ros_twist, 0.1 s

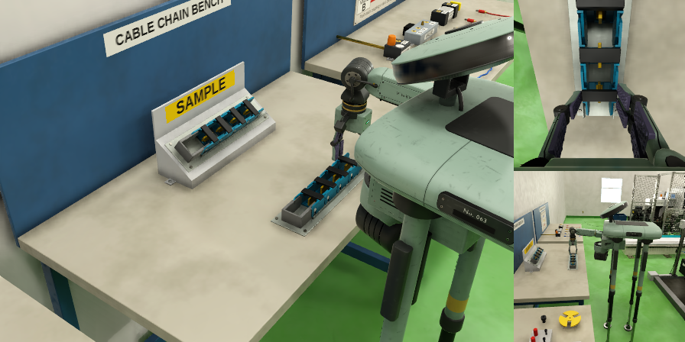R 541 -267 56, 0 0 -100, 98 19 0, 57. Base. Camera -277 866 930, 60 -57 -56, -69 -72 0

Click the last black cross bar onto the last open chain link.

twist: {linear: {x: 0.000, y: 0.002, z: -0.040}, angular: {x: 0.00, y: 0.00, z: 0.00}}
gripper: {position: 0.045}
cmd_vel: {linear: {x: 0.000, y: 0.000}, angular: {z: 0.00}}
